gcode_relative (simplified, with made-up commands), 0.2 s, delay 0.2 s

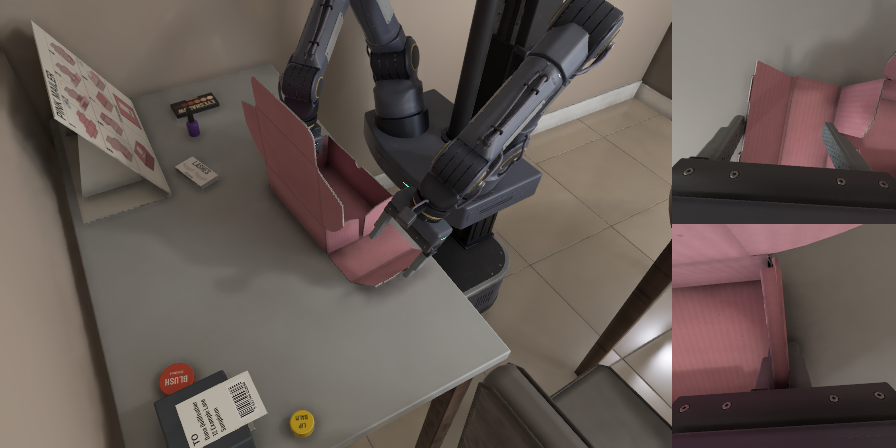R 454 -13 21, 8 0 -100, 7 -100 1, 9. L 434 336 70, 35 -17 -92, 16 -96 24, 88. Base. Camera 832 794 800, -34 -58 -74, -86 50 1

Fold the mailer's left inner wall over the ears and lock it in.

T1 G91 G1 X0.0 Y0.0 Z0.0 A0.0 B0.0 C0.0 S0.0
T2 G91 G1 X-0.5 Y-0.2 Z0.2 A0.4 B0.6 C-0.6 S18.7
